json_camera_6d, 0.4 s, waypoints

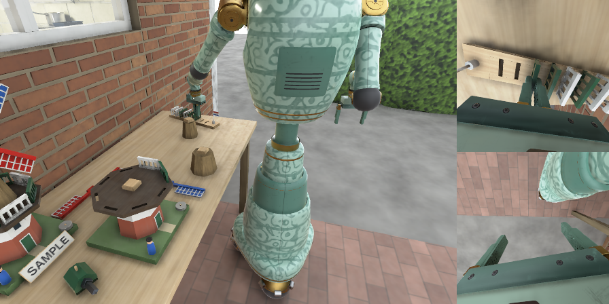R 582 -148 1244, 0 86 51, -100 -2 4, 110. L -192 -233 1575, 0 85 52, -84 -28 46, 7. Base. Camera 1402, -1 -86 -51
{"right": {"position": [0.582, -0.148, 1.244], "rotation": [-0.042, 0.508, -0.860, -0.999, -0.020, 0.037], "gripper": 0.110}, "left": {"position": [-0.192, -0.233, 1.575], "rotation": [-0.536, 0.443, -0.718, -0.844, -0.278, 0.459], "gripper": 0.007}, "base": [0.000, 0.000, 0.000]}

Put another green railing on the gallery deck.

{"right": {"position": [0.583, -0.148, 1.243], "rotation": [-0.044, 0.513, -0.857, -0.999, -0.018, 0.041], "gripper": 0.110}, "left": {"position": [-0.192, -0.236, 1.573], "rotation": [-0.536, 0.440, -0.721, -0.845, -0.273, 0.461], "gripper": 0.000}, "base": [0.000, 0.000, -0.001]}
